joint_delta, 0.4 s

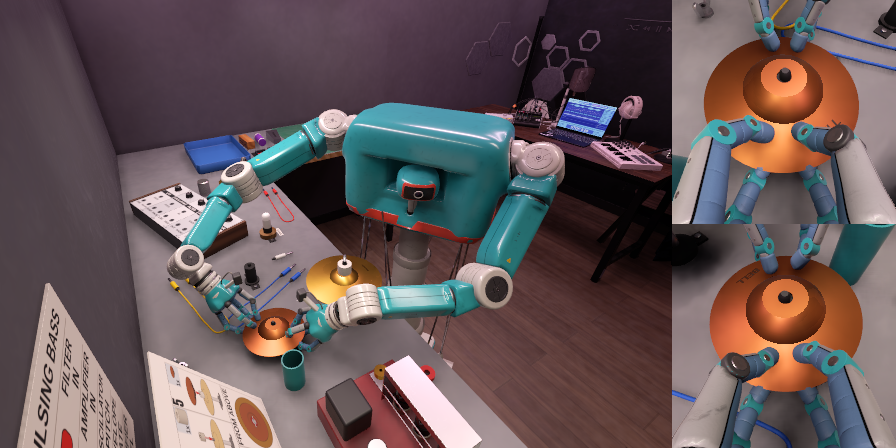R joints 55 46 -60 54 123 -76 37, 526 -246 49, -13 70 -70, 80 -34 -50, 26, tips 0 -15 126, 19 0 126, 0 24 124, -25 0 125. L joints 47 1 -39 67 56 -57 102, 500 -125 47, 16 -72 -67, -57 -62 54, 24, tips 0 18 125, 20 0 120, 0 -19 122, -22 0 123. Torso joints 509. Base. Camera 941 227 725, -73 -41 -55, -48 88 0

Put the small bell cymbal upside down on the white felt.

R502505503508500496503476t500517490i477500487m500479490r522500489 L503502501507496493506482t500483492i493500498m500515493r517500493 B500500500
